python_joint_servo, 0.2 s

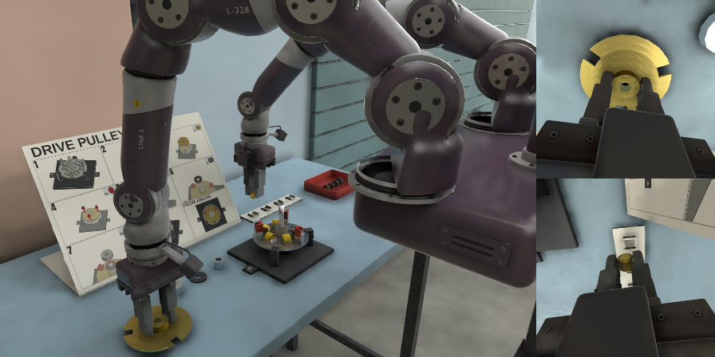R joints -17 60 20 57 0 41 -78, 550 -35 919, 1 0 -100, 100 10 1, 19. L joints 32 46 34 90 0 11 -32, 367 378 868, -1 -1 -100, 0 -100 1, 34. Torso joints 827. Base. Camera -161 676 1344, 64 -68 -36, -73 -68 0
right.servo_j([-0.304, 1.051, 0.353, 1.000, -0.001, 0.723, -1.362])
right.gripper.move(0.019)
left.servo_j([0.552, 0.810, 0.588, 1.565, 0.004, 0.185, -0.552])
left.gripper.move(0.034)
torso.move(0.827)
base.move(0.000, 0.000, 0.000)

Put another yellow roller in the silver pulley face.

right.servo_j([-0.346, 0.839, 0.424, 1.186, -0.004, 0.687, -1.666])
right.gripper.move(0.010)
left.servo_j([0.554, 0.804, 0.589, 1.570, 0.004, 0.183, -0.554])
left.gripper.move(0.000)
